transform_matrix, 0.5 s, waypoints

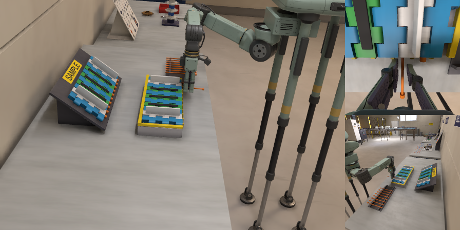R 581 199 48, 0 0 -100, -2 -100 0, 18. Base. Camera 717 1834 769, -4 -88 -47, -100 1 7
matrix: 1.000 -0.023 0.000 0.581 -0.023 -1.000 0.001 0.199 0.000 -0.001 -1.000 0.048; gripper: 0.018
base: 0.000 0.000 0.000

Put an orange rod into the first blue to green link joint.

matrix: 1.000 -0.024 0.000 0.478 -0.024 -1.000 0.001 0.197 0.000 -0.001 -1.000 0.048
